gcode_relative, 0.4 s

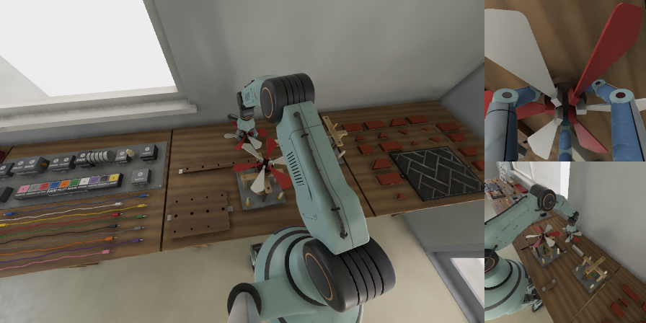R 619 96 38, 1 0 -100, 50 -87 0, 59, tips 0 -37 146, 33 19 146, -32 19 146. Base. Camera 35 201 755, 51 -7 -86, -15 -99 0

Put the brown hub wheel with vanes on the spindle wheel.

G91 G1 X-13.8 Y-52.8 Z46.8 A0.1 B0.2 C-14.0 S43.9
